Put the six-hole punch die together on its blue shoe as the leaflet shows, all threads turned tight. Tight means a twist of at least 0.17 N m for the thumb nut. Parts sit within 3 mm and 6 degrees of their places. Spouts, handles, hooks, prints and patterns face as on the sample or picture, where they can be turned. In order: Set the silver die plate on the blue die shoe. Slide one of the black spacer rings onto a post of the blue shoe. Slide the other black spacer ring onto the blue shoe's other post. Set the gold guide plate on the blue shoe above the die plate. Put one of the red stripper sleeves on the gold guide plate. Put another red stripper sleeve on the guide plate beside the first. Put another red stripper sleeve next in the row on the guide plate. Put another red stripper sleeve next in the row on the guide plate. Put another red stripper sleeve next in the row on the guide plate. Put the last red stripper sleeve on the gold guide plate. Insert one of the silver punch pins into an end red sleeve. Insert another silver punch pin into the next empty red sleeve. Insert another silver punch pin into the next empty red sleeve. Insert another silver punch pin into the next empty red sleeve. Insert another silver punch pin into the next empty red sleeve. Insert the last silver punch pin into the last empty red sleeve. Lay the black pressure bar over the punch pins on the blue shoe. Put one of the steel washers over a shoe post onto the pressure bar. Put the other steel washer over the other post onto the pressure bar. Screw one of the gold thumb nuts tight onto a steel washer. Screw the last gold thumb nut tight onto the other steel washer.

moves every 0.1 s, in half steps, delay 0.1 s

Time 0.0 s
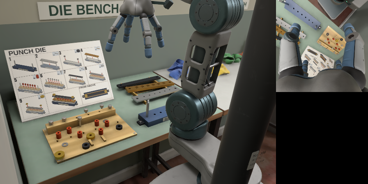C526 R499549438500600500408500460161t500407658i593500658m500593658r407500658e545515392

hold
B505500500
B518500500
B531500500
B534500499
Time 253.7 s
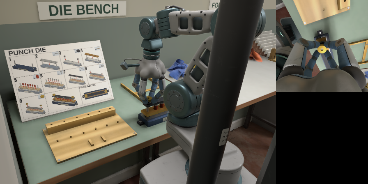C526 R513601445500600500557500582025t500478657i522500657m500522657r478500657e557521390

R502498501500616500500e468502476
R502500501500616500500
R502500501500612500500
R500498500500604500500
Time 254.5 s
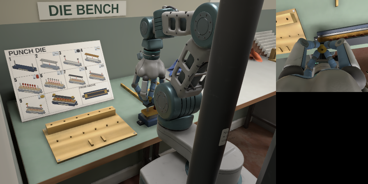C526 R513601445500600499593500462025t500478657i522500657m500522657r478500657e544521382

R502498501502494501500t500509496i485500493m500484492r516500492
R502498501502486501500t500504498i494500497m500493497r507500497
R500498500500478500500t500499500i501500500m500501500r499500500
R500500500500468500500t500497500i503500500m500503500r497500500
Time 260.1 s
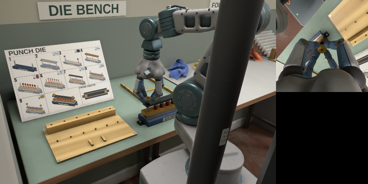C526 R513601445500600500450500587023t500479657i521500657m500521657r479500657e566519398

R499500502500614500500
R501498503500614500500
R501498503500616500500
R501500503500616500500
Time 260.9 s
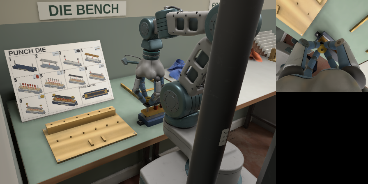C526 R512601445500600500591500541023t500479657i521500657m500521657r479500657e553521387

R502498501500612500500
R502498501500586500500
R502498501502544501500
hold
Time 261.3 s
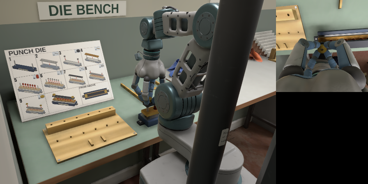C526 R512601445500600499594500467023t500479657i521500657m500521657r479500658e545521382

hold
R502498501500494500500t500508496i486501493m500486493r514501493
R502498501500486500500t500503499i495500498m500495498r505500498e512498509
R502498501500476500500t500499500i501500500m500501500r499500500
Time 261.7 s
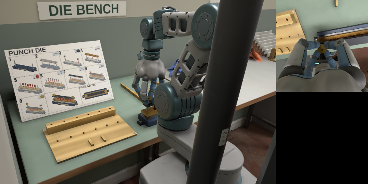C526 R513601445499600500593501463023t500479657i521500657m500521657r479500658e545521382

R502500501500466500500t500497500i503500500m500503500r497500500
R500500500500450500500t500496500i505500500m500505500r496500500
R500500500500432500500
R500500500500410500500t500498500i502500500r497500500
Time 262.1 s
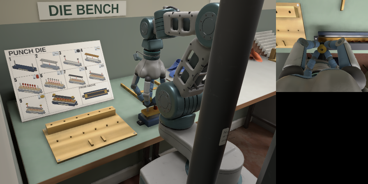C526 R513601445500600500599500486030t500476657i524500657m500525658r475500658e548521383

R500500500500394500500i501500500
R500500500500386500500t500499500
R500500500500386500500i501500500
R500500500500386500500t500499500e540498532
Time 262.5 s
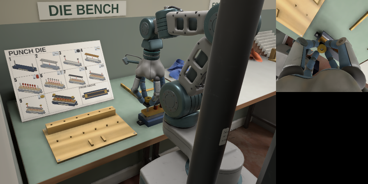C526 R513601445500600500584500555035t500474657i526500657m500527658r473500658e554521388

R500500500500384500500
R502498501500384500500
R500498500500386500500
R500500500500386500500
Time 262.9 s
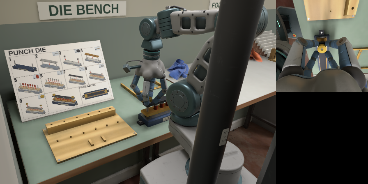C526 R513601445500600500516500599036t500473657i527500657m500527658r473500658e562520394

R500500500500386500500
R500500500500386500500
R500500500500384500500
R500500500500384500500
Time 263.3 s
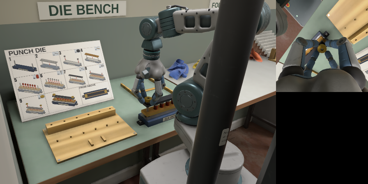C526 R513601445500600500438500578036t500473657i527500657m500527658r473500658e566519399

R500500500500386500500
R499500502500386500500
R500500500500386500500
R500500500500384500500
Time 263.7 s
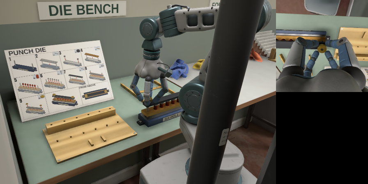C526 R513601445500600500400500506036t500473657i527500657m500527658r473500658e569518404

R500500500500384500500
R500500500500386500500
R500500500500386500500
R500500500502384501500
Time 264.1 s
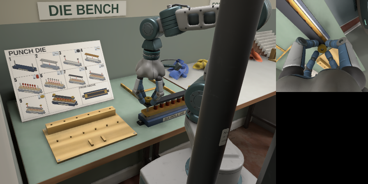C526 R513601445500600500428500430036t500473657i527500657m500527658r473500658e571517407

R500500500502384501500
R500500500500386500500
R500500500500396500500
R500500500500434500500
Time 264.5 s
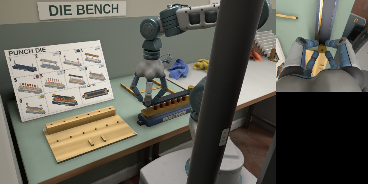C526 R513601445500600500493500400036t500473657i527500657m500527658r473500658e572516409

hold
R500498500500496500500
hold
hold
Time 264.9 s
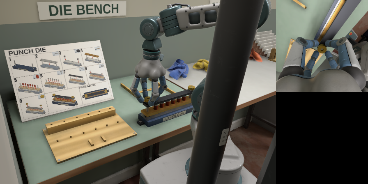C526 R513601445500600500532500405036t500473657i527500657m500527658r473500658e572516409

R500500500500506500500t500505500i495500500m500494500r506500500
R500500500500514500500
R500500500500522500500t500505500i495500500m500494500r506500500
R500500500500532500500t500505500i495500500m500499499r506500499
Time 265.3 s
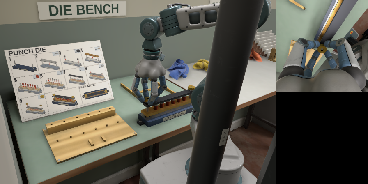C526 R513601445500600500528500404028t500476657i524500657m500524658r476500658e572516409

R500502500500548500500t500501500i498500500m500497499r503500499
R500502500500566500500t500505497i492500496m500490495r510500495
R500502500500588500500t500509495i485500492m500483492r516500492
R500500500500606500500t500511494i482500490m500480490r520500490
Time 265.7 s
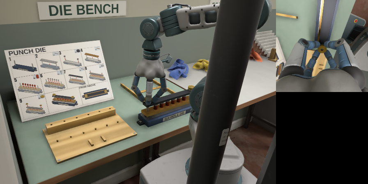C526 R513601445500600500487500401025t500479657i522500657m500522657r478500658e572516408

R500500500500614500500m500481491
R500500500500616500500
R500498500500616500500
R500500500498614499500
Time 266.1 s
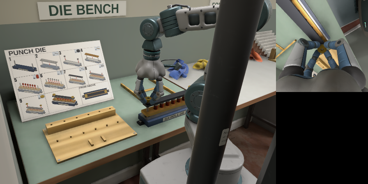C526 R513601445500600500419500442023t500479656i521500657m500521657r479500658e571517406

R500500500498614499500
R500498500500616500500
R500500500500616500500
R500500500500616500500
